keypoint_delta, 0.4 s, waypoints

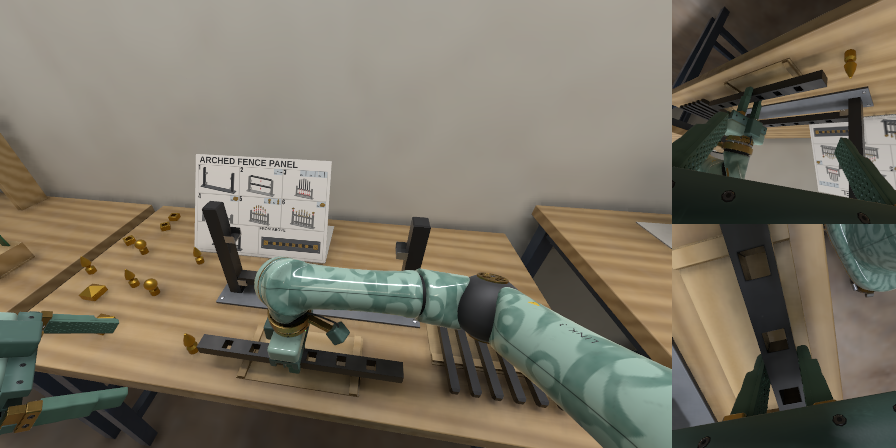R -75 506 265, -1 100 1, -14 1 -99, 28. L -299 347 181, 56 70 44, -62 0 79, 110. Base. Head -14 36. Camera 562, 0 58 81, 100 0 0

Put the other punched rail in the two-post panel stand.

R502356519498499488501499509 L500500500 B500500500
